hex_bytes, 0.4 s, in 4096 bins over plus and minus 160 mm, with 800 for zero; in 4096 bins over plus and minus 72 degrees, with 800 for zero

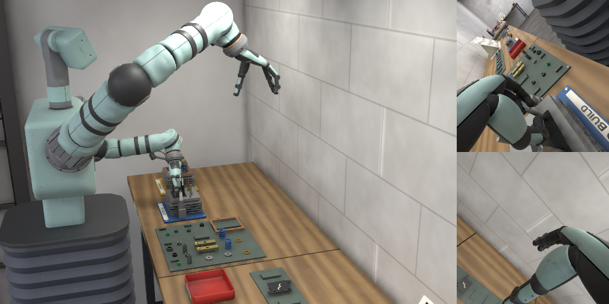R 61 292 1413, 0 100 0, 97 0 24, 81, tips 13 -10 103, 18 89 104, 3 90 105. L -220 785 1985, 2 100 -7, -26 8 96, 9, tips 14 -24 91, 15 -55 92, 6 -36 61. Base. Camera 1756, -1 30 95, 100 3 0

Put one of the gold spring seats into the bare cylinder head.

8008008008008008000008008008008008008008008008007FA7D75FA800800800E27800800800800800800800800800800800800
